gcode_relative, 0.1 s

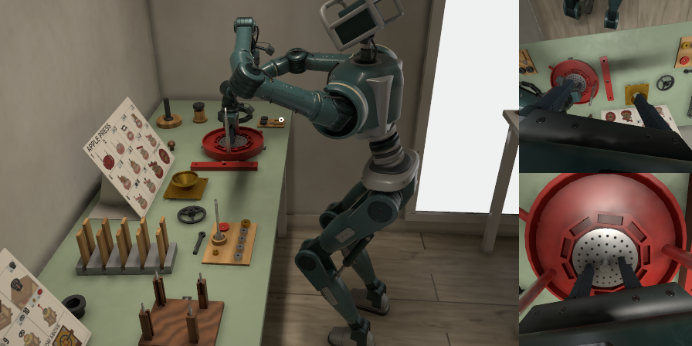R 550 24 45, 1 0 -100, -35 94 0, 44. L 398 152 330, 0 0 -100, 0 100 0, 110. Base. Camera -407 1638 973, 40 -77 -51, -90 -44 -4

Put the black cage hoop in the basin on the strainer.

T1 G91 G1 X0.0 Y0.0 Z11.0
